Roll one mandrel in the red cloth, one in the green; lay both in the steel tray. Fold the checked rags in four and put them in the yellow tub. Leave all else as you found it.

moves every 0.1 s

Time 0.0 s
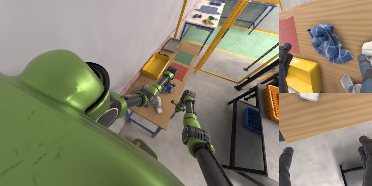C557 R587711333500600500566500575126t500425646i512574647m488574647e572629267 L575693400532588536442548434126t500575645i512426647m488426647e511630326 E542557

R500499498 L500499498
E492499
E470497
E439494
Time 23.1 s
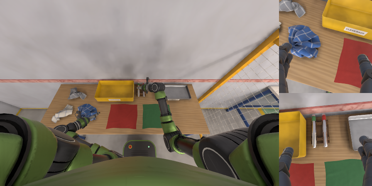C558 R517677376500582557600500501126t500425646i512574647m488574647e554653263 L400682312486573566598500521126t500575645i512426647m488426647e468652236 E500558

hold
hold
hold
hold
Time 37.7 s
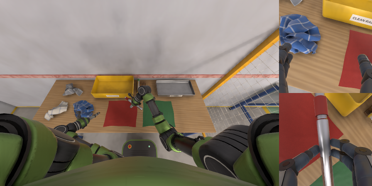C558 R488692342480594527558490581018t500481645i512517646m488516646e548652265 L400682312486573567598500521126t500575645i512426647m488426647e469652236 E500558

R476505478501483498500
R476506477501483499500
R476507477500483499500
R475508476500484499500
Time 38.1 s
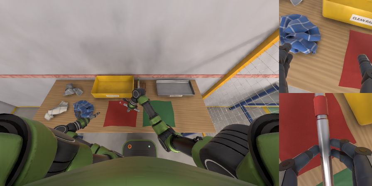C558 R480694335476594523540488591018t500481645i512516646m488516646e546652265 L400682312486573567598500521126t500575645i512426647m488426647e469652236 E500558

R474511476499484498500
R474514475499484498500
R473518474499483498500
R473520475499484498500
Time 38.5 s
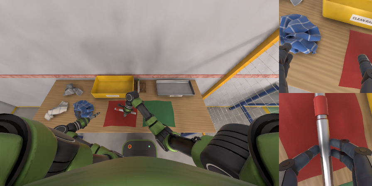C558 R470700326475595518521488597018t500481645i512516646m488516646e542651266 L400682312486573567598500521126t500575645i512426647m488426647e469652236 E500558

R473521476498485499500
R476520478498486499500
R480517482499488499500
R485512487499491499500
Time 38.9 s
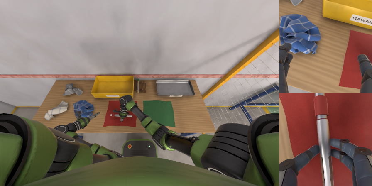C558 R461708319474596512504489599018t500481645i512516646m488516646e537650268 L400682312486573567598500521126t500575645i512426647m488426647e469652236 E500558

R492506492
R497501495
hold
hold
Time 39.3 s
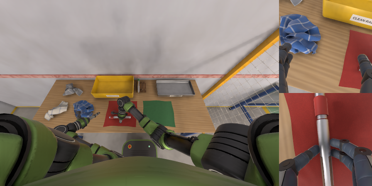C558 R459710317475596510500490599018t500481645i512516646m488516646e535649269 L400682312486573567598500521126t500575645i512426647m488426647e469652236 E500558

hold
hold
R501499499
R501500499
R501502499
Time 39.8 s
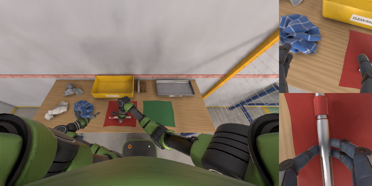C558 R459710317475596510500490599018t500481645i512516646m488516646e535649269 L400682312486573567598500521126t500575645i512426647m488426647e469652236 E500558

R501503499
R501505499
R501505500
R501505500
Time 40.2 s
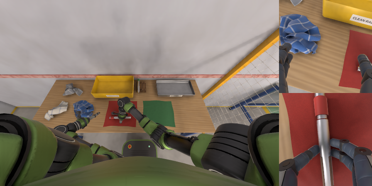C558 R459713317475596510500490599018t500481645i512516646m488516646e535649269 L400682312486573567598500521126t500575645i512426647m488426647e469652236 E500558

R501505499
R501504499
R501502499
R501500499
hold
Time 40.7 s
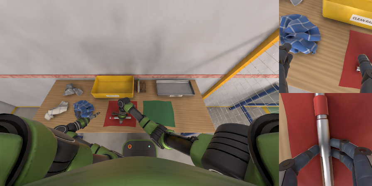C558 R459714317474596510500490599018t500481645i512516646m488516646e534649269 L400682312486573567598500521126t500575645i512426647m488426647e469652236 E500558

hold
R501501499t500514495i500487495m500488496
Rt500499500i500499500m500499500
Rt500498500i500501500m500501500
Rt500497500i500502500m500502500
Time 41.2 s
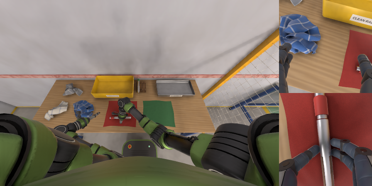C558 R459714317474596510500490600020t500481645i512518647m488518647e534649269 L400682312486573567598500521126t500575645i512426647m488426647e469652236 E500558

Rt500496500i500503499m500502499
Rt500493501i500506500m500506500
Rt500491501i500507500m500507499
Rt500490502i500505501m500507500
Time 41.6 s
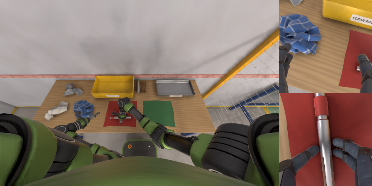C558 R459714317474596510500490599029t500477644i512524646m488523646e534649269 L400682312486573567598500521126t500575645i512426647m488426647e469652236 E500558

Rt500491501i500502500m500503500
Rt500491502
R501500498t500491502i500501500
R502498498
